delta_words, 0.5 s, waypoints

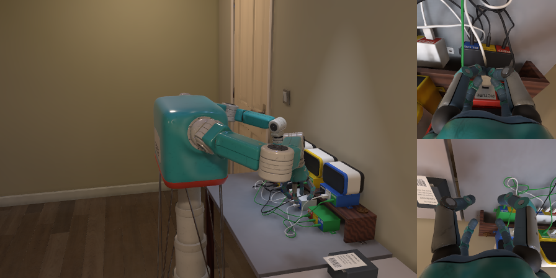R 325 601 1347, 15 99 6, 42 -12 90, 55, tips 0 -34 123, 34 0 123, 0 34 123, -34 0 123. L 359 683 1924, 11 99 4, -91 8 42, 11, tips 0 5 120, 7 0 121, 0 -19 122, -19 0 122. Base. Camera 816, 0 27 96, 100 1 0

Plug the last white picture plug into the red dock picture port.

R right 0t500499500i500500500m500500500r500500500 L right 11 down 2 away 1 cw 1 tipleft 2 close 11t500478482i468500470m500536472r535500473
